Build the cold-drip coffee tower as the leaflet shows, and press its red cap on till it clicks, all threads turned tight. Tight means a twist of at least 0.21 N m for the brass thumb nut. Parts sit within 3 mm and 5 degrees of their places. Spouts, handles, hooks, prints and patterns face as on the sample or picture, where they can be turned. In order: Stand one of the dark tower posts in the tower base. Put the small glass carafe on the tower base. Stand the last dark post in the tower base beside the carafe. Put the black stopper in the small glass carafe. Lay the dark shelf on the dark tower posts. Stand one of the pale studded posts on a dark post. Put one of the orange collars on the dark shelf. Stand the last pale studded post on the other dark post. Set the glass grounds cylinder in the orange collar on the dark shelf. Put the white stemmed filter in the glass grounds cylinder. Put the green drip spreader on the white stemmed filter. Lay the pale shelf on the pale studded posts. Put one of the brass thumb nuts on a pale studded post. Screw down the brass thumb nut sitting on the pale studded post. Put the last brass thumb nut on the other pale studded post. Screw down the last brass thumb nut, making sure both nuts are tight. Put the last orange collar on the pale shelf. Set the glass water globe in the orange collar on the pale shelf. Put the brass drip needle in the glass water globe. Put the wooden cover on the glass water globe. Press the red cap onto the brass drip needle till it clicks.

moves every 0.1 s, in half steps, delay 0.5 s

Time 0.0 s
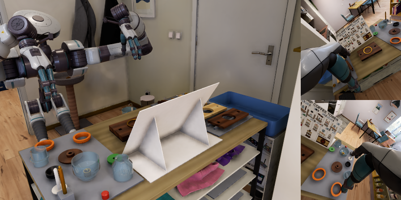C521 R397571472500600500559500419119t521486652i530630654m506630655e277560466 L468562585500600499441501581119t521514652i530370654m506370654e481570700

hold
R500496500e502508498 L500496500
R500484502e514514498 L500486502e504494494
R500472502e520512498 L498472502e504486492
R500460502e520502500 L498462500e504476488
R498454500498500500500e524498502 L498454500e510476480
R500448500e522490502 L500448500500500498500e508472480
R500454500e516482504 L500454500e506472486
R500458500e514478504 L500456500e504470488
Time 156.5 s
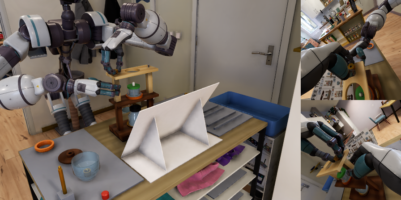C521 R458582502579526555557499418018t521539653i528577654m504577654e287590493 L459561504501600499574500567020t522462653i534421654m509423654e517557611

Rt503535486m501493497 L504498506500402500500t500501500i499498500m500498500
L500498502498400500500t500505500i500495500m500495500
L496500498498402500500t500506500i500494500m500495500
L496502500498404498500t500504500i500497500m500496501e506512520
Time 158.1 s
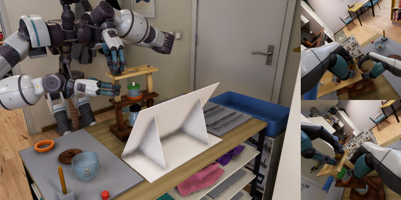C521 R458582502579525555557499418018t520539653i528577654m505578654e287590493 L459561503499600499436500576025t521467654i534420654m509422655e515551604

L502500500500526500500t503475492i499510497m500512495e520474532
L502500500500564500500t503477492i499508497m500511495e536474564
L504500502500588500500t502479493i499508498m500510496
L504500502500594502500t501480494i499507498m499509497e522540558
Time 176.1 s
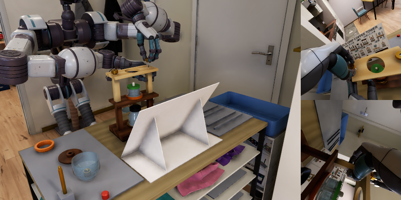C521 R495581530556525421582500558019t521537652i529576654m505577654e364550477 L495555530499600499425500566020t521462653i534421654m509423654e529541643

L498510498
L498510498502500498500t502482495
L500510498
L498508498500500500500
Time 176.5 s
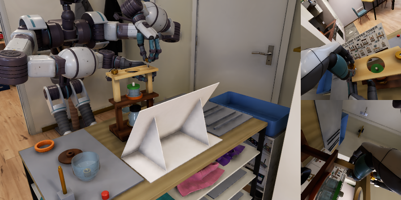C521 R495581530556525421582500558019t521537652i529576654m505577654e364550477 L495555530499600499425500566020t521462653i534421654m509423654e529541644

L500510500
L500510502
L500510500
L500508500
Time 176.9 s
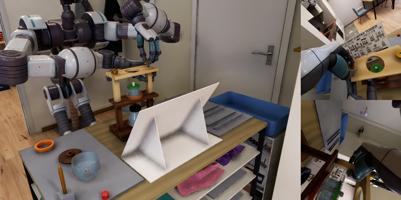C521 R495581530556525421582500558019t521537652i529576654m505577654e364550477 L494557529500600499425500566020t521462653i534421654m509423654e529542643

hold
L500502500
hold
hold
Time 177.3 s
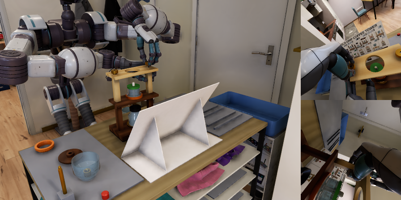C521 R495581530556525421582500558019t521537652i529576654m505577654e364550477 L494559529500600499425500566020t522462653i534421654m509423654e528543643

R500502500t501518494i500485495m501494498 L500500500500538500500t502483495m499507497
R500502502500498500500t502530489i500478492m501490496 L500502500500576500500t502486496i498507498m499506498e506510566
Rt503532488i500477491m501489496 L504502502500594500500t501487497i498506498m500505499
R502502502t503533488i500476491m501488496 L504500502500592502500t501488497
Rt503533487 L502500498498570502500m500504499
L502500496498546502500t501489497
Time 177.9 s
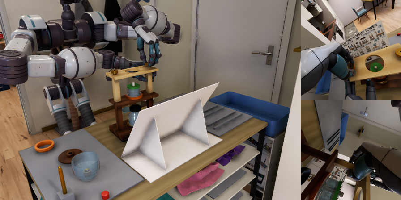C521 R495581530556525421582500558019t521537652i529576654m505577654e364550477 L494560529500600499425501566020t522462653i534421654m509423654e528544644

L500500496498534502500i500506498
L500500498500532502500i500505499
L500500500500532502500e500502502
L500500498500532502500t500488497i499506499
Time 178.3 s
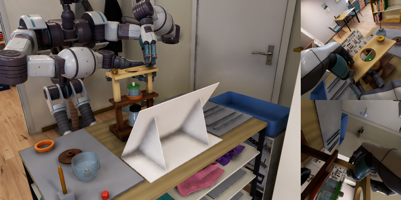C521 R495581531557525421581500559018t521537652i531575654m506576654e364550477 L495560530501600500482500598021t522463653i533420654m509423655e529547656

L500500498500550500500
L500502498502572500500t500489497
L502502496502588500500t500490498i499505499m500503499
L502502496502594502500t500492498i499504499
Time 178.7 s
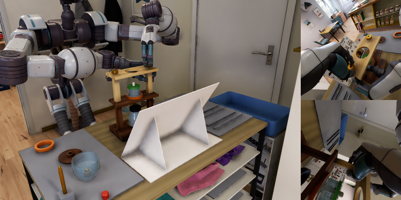C521 R495581530557525422581499559018t521537652i531575654m507576655e364550477 L495560529500600499508501600021t522463653i534420654m509423655e529549657

L500502496502596502500t500496499i500502499m500501499e490508420
L500502496502594500500t500500499i501500500m500499500
L500500498502558500500t500501500i500499500
L500500498502508500500m500499500
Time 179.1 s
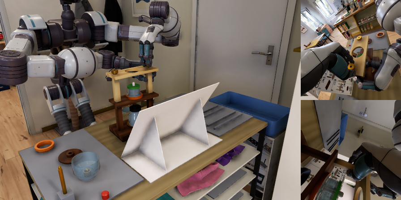C521 R495581530557525421581499558018t521538652i531575654m507576655e364550477 L495560529501600499548500588021t522463653i534420655m509423655e529551651

L502500502502476498500i500499500m500499500
L502500506502466498500t500501500i500498500m500498500
Rt504533487i498476490m500488495 L500498504500466500500t500505500i500494500m500494500
L500500500500466500500t500504500m500494500e506494538
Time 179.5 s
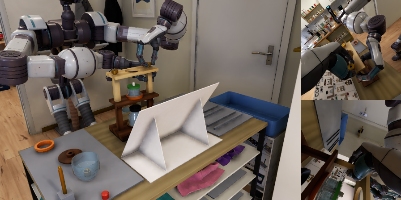C521 R495581530557525421581499558018t521538652i531575654m507576655e364550477 L495560529500600498589501546022t522464653i534420655m509422654e527553639

L500500500500446500500i500498500
L500500502500420500500
L500500504498408500500
L498498502498406500500
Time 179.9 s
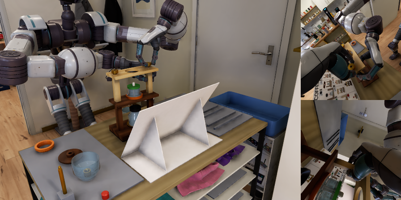C521 R495581530557525422581499559018t521538652i531575654m507576655e364550477 L495560529500600499586500551025t522465653i534418655m509421655e527553640

R500502498500500500500 L498500500498408500500
R500502498 L498500498498408498500e502498510
L498500500498408498500t500496500i500503500m500503500
L498500500498404498500t500493500i500505500m500505500
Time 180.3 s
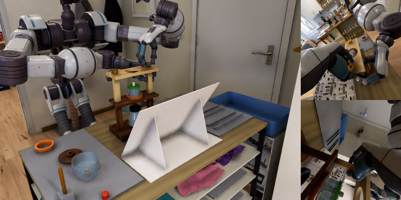C521 R495581530557525422581500559018t521538652i530575654m506576655e364550477 L495560529500600501552499585034t522469653i534414655m509415655e529550653

L500498498500400498500i500505500m500505500
L500500498500398498500i500505500m500505500
L498500498500428498500t501490497i499505499m500504498
L500502498502504496500t503477493i498510497m500509496
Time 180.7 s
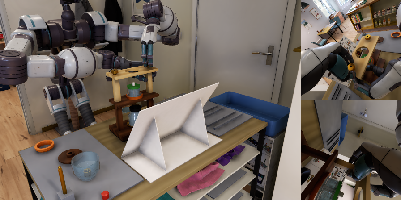C521 R495581530557525422581500559018t521538652i530575654m506576655e364550477 L495560529500600500488500599034t522469653i534415655m509415655e529548655

L502502500502570498500t504472490i498512496m500511495
L504502504500596500500t503478493i499510497m500509497
L504502502500600500500t502477492i498512496m499510496e504514562
L502500498500598500500t502479493
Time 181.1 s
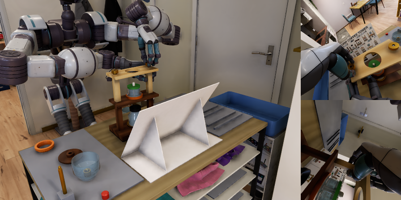C521 R495581530557525422581500559018t521538652i530575654m506576655e364550477 L495560529499600498427500568023t521464654i534420655m509421655e528546643

L502500496500594502500t502480494i498510497m500508497
L502500498500594502500t502481494
L502500498500594502500
L502500498500596502500t502482495
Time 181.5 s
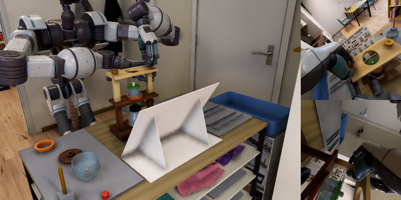C521 R495581530557525421581500559018t521538652i530575654m506576655e364550477 L495560530500600500464500593020t522461653i534420655m509422654e529549654

L500500496500600502500t502486496i499508498m500506498
L500500496502602502500t500495498i500503499m500502499e488506416
L500500496502594502500t499500500i500499500m500499500
L500500498502530500500t499500500
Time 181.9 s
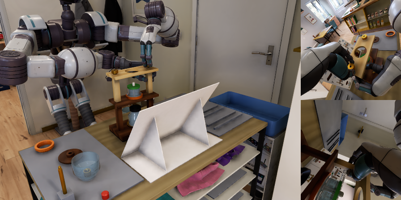C521 R495581530557525422581500559018t521538652i530575654m506576655e364550477 L495560529501600500532500595020t521462653i533420654m509422654e529552653

L500498500502454500500t500501500i500499500m500499500
L500496506502410500500i500499500m500499500e514488582
L498498506500400500500t501502500i500497500m500497500
L498498502498402500500t501505500i500495500m500495500
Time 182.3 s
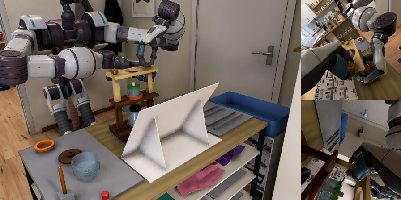C521 R495581530557525421581500559018t521538652i530575654m506576655e364550477 L495560529501600499581500559021t522462653i534420654m509422654e527555642

L498502498498406500500i500496500
L500500498498408498500t500503500i500499500e502496524
L498500500498408498500e500508500
L498500500498406498500t500495500i500503500m500503500
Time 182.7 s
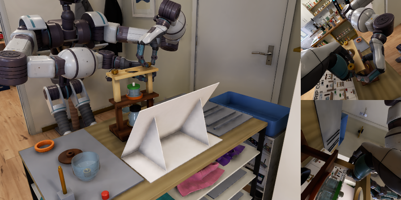C521 R495581530557525422581500559018t521538652i530575654m506576655e364550477 L495560529500600501565499576025t521465653i534418654m509420654e528552649

L498500498498402498500i500505500m500504500
L498498498498398498500t500495500m500504500
L498500498500398498500t500496500i500505500m500504500
L500500498500442498500i500501500m500501500e496474452
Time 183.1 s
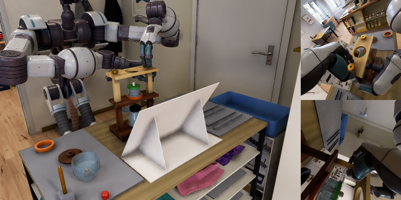C521 R495581530557525422581500559018t521538652i530575654m506576655e364550477 L495560529500600500502500600034t521469653i534414654m509415654e529552655

L500502498502520498500t502484496i499507498m500506498
L502502502502578498500t503472490i498512496m499512495e508500566
L504502504500600500500t503471489i498513495m499513494
L504502502500602500500t502472490i498515496m499514495
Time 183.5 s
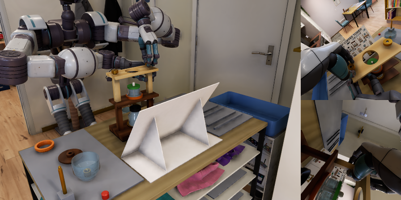C521 R495581530557525422581500559018t521538652i530575654m506576655e364550477 L495560529499600499436500577025t521465653i534419655m509419654e528550644

L502502498500600502500t502474491m500513495
L502500496500598502500t501475491i498514496
L504502496500596502500t501477492i498512496m500511496
L504500498498588502500t500482494i498509497m500508497e496514472
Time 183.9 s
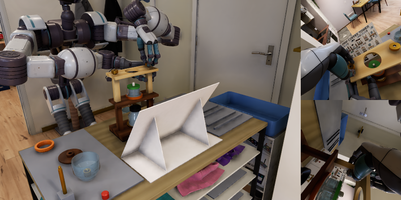C521 R495581530557525422581500559018t521538652i530575654m506576655e364550477 L494560529501600500452500587020t522461653i534421654m508421654e529549652

L502500498500564504500t500484495i498508497
Rt506533487 L500500498500544502500t500485496i498508498m500507498
L498500498502536500500
L500500498502534500500t499484495m500507497
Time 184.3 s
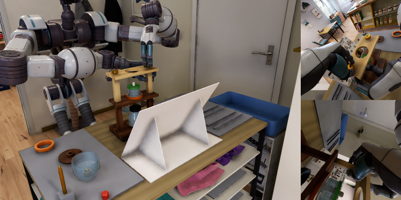C521 R495581530557525422581500559018t521538652i530575654m506576655e364550477 L495560529502600500521500598019t523461653i534421654m508421654e529553654

L500500498502534500500t499484495
L502502498500544500500t500491498i499505499m500504499
L500500498500570500500t500499500i500501500m500501500e490498436
L500500498502570500500t500501500i500499500m500499500
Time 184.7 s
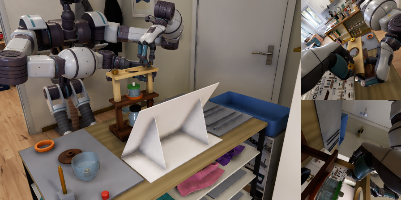C521 R495581530557525422581500559018t521538652i530575654m506576655e364550477 L495560529500600499557501582020t522462653i534421654m508421654e528554650

L500500496502530500500
L500500498502488500500t499500500i500499500m500499500
L500500502502470500500t500501500i500499500m500499500
L500498502500468500500t500504500i500496500m500496500
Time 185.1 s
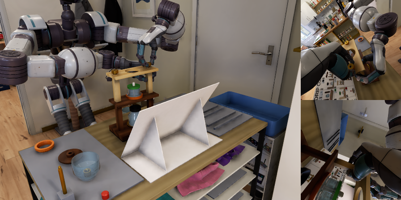C521 R495581530557525421581500559018t522538652i530575654m506576655e364550477 L495560529501600498581500559021t522462653i534421655m508421654e527555640

L500500500500466500500t500505500i500495500m500495500
L500500500500456500500t499504500e508494544
L502502500500432500500i500499500
L500500502498412500500t499500500
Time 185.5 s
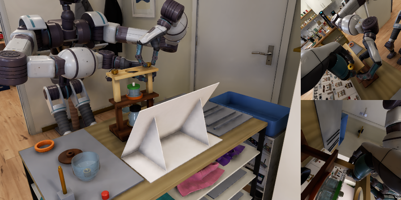C521 R495581530557525422581500559018t522538652i530575654m506576655e364550477 L495560529500600499589500546025t522465653i534419655m508420654e526555638

L498500504498406500500
L498498502498406500500m501500500
L498500498498408498500e500500512
L498502498498408498500t500497500i500502500m500501500
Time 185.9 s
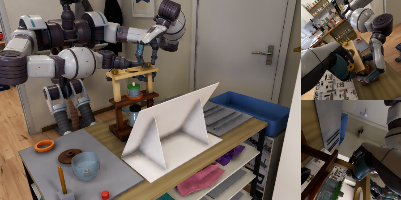C521 R495581530557525422581500559018t522538652i530575654m506576655e364550477 L495560529501600500575499566034t522469653i534415655m508415654e527555643

L500502498498404498500t500494500i500506500m500504500
L500500500498402498500m500505500
L498498500500400498500t500495500i500505500m500505500
L498500498500404498500t501495498i500503499m500501499
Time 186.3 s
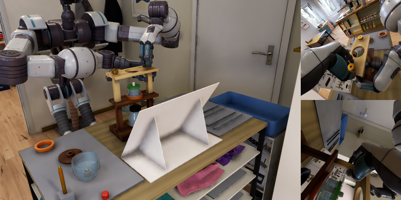C521 R495581530557525422581500559018t522538652i530575654m506576655e364550477 L495560529500600501511500599034t521469653i534415655m509415654e529552655

L498498496500434496500t502483495i499509497m499506497
L500500498t504472490i498514495m499511495
L502498502502494498500t504471490i497515495m499512495
Lt504473491m500511496
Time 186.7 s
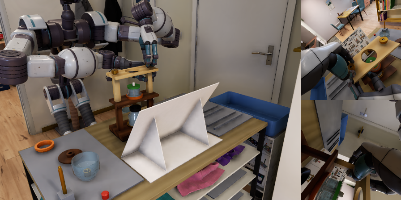C521 R495581530557525421581500559018t522538652i530575654m506576655e364550477 L495560529499600499445500584025t521465654i534420655m509419654e528550646

Lt504478493i498512496m500508497
L500498498502510500500t504482495i498510497m500506498e504486512
L502500498502544500500t503483495i498509497e510486548
L504502502500580500500
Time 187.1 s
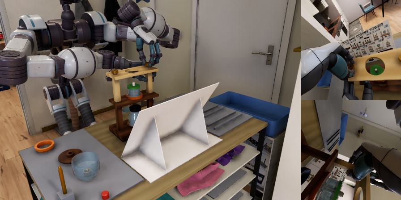C521 R495581530557525422581500559018t522538652i530575654m506576655e364550477 L494560529500600498418501557020t520462652i534421654m508421653e527550638

L504502504500596502500t502481494i499511497
L504502502498600502500t502479493i499512496m500507497e504516568
L504502498498598502500t502478493i498513496
L504500498498596502500
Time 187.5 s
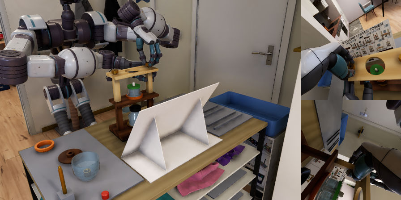C521 R495581530557525422581500559018t522538652i530575654m506576655e364550477 L494560529500600500422500562020t521462653i534421654m509421653e528548642

L504502498500596502500
L504502498500596502500
L504500498500598504500
L502500496500600504500t501482495i498510497m500506498
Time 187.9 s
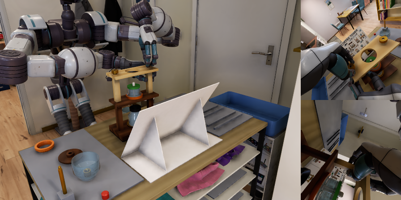C521 R495581530557525422581500559018t522538652i530575654m506576655e364550477 L495560529501600500478500598020t522462653i534421654m509422653e529550655

L502500496500600502500t500493498i499504499m500502499e488506416
L502500496502592500500t500501500i500501500m500499500
L498500498502528500500i501500500
L496500500502454500500t500501500i500500499
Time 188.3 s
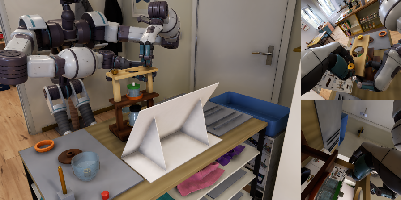C521 R495581530557525421581500559018t522538652i530575654m506576655e364550477 L495560529501600499545500589020t522462653i534421654m509422653e528555650

L498498506502410498500i500499500m500499500e514488578
L500498506500400500500t500502500i499497500m500497500
L498500502498402500500t500504500i499496500m500496500
L498504498498404500500
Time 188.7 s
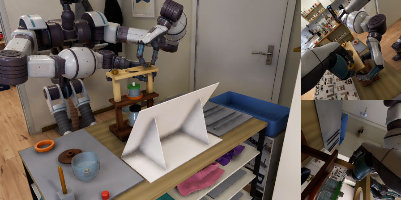C521 R495581530557525421581500559018t522538652i530575654m506576655e364550477 L496560528500600498590501544023t522463653i534419655m509421653e526556638

L498502498498404500500i500499500m500499500e502498522
L498500500498404500500t500499500i500499500m500498501e500506496
L498502500498404500500t500495500i500503500m500502501
L498500498500402498500i500504500m500503501
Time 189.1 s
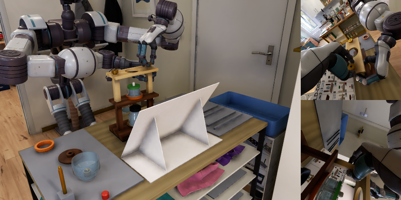C521 R495581531557525422581500559018t522538652i530575654m506576655e364550477 L496560529500600500548500588027t522465653i534417654m509419653e528553652

L496500498500400498500t500496500m500504500
L496500498500402498500t500502500i500504500m500504500
L498502498500456498500i500504500e498476466
L500502498502534496500t501491498i500503499m500503499
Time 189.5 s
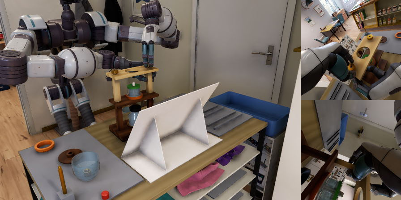C521 R495581530557525422581500559018t522538652i530575654m506576655e364550477 L495560529499600500481500598031t522467653i533415654m509416654e529553653

L504504504502584498500t502476493i499508497m500509496
L504502504500600500500t504465487i498514495m499514493e504514568
L504502500498600502500t503466487i498516495m499515493
L502500498498598502500
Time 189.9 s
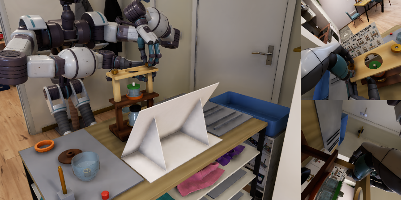C521 R495581530557525422581500559018t522538652i530575654m506576655e364550477 L495560529499600499427500569025t521465653i534419654m509420654e528551642

L502500498500596502500t503469488
L502500498500596502500t502471489i497515495m500514494
L502500496500596502500t502475491i497513496m500512495
L502500496500598502500t501477492i498512496m500511496
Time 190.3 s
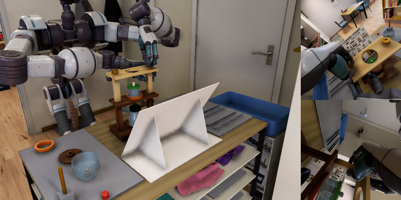C521 R495581530557525421581500559018t522538652i530575654m506576655e364550477 L495560529501600500471500596019t522461652i534421654m508422653e529551654

L500500496502600502500t500488497i499506498m500506498e490506424
L500500496502602502500t500499500i501500500m500501500
L498500498502558502500t500500499m500500499
L498500498502480500500t500500499i500499500m500499500
